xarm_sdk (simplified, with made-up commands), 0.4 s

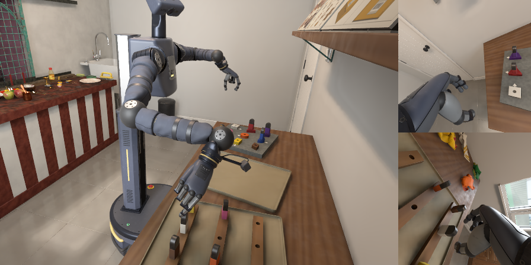R 353 -697 115, -44 3 -90, -7 -100 0, 33, tips 15 14 124, 15 80 126, 6 43 74, -10 40 66, -21 39 59. L 418 330 242, 0 0 -100, -92 -38 0, 51, tips 15 -13 124, 24 -79 125, 6 -80 125, -10 -40 66, -21 -39 60. Base. Camera 464 -1286 597, -13 91 -39, 98 17 5
right.set_servo_cartesian([353.1, -697.4, 114.6, 179.7, 26.0, -4.2])
right.set_gripper_position(289)
right.move_thumb(14.7, 14.0, 124.3)
right.move_index(14.9, 79.8, 125.7)
right.move_middle(6.2, 43.4, 73.8)
right.move_ring(-10.0, 40.0, 65.9)
right.move_little(-21.0, 38.7, 59.4)
left.set_servo_cartesian([417.8, 329.8, 242.4, -179.9, 0.1, -67.5])
left.set_gripper_position(452)
left.move_thumb(15.0, -13.5, 124.5)
left.move_index(24.1, -79.4, 125.5)
left.move_middle(6.1, -79.6, 125.5)
left.move_ring(-9.9, -39.8, 65.9)
left.move_little(-21.5, -39.3, 59.6)
base.move(0.0, 0.0, 0.0)

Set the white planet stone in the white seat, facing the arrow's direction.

right.set_servo_cartesian([354.1, -696.2, 89.8, 179.8, 26.0, -2.9])
right.set_gripper_position(193)
right.move_thumb(14.8, 21.2, 124.3)
right.move_index(14.9, 70.3, 125.7)
right.move_middle(6.0, 44.2, 73.5)
right.move_ring(-10.0, 40.0, 66.1)
right.move_little(-20.9, 38.9, 58.6)
left.set_servo_cartesian([417.9, 329.7, 242.4, -179.9, 0.2, -67.5])
left.set_gripper_position(457)
left.move_thumb(15.0, -13.6, 124.5)
left.move_index(24.1, -79.6, 125.5)
left.move_ring(-9.9, -39.9, 65.4)
left.move_little(-21.3, -39.3, 59.6)
